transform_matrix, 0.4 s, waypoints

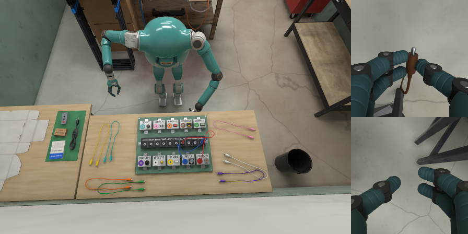R 282 -470 653, 46 0 -89, 59 -75 30, 21, tips 0 -20 146, 12 19 147, -12 18 146. L 421 265 382, 0 0 -100, -90 44 -1, 8, tips 0 15 146, 12 -9 146, -12 -10 147. Base. Camera 1056 42 1951, -38 1 -93, 4 100 -1
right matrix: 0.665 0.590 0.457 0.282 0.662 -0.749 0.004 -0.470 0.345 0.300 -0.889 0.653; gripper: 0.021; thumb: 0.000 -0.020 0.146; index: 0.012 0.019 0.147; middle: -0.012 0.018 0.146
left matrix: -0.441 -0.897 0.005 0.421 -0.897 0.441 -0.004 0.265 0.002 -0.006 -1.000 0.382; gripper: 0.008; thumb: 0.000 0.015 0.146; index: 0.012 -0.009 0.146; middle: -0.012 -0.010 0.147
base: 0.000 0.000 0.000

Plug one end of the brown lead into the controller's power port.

right matrix: 0.665 0.590 0.457 0.282 0.662 -0.749 0.004 -0.470 0.345 0.300 -0.889 0.693
left matrix: -0.442 -0.897 0.005 0.422 -0.897 0.442 -0.004 0.265 0.002 -0.006 -1.000 0.423; gripper: 0.000; thumb: 0.000 0.000 0.139; index: 0.012 0.006 0.139; middle: -0.012 0.001 0.142
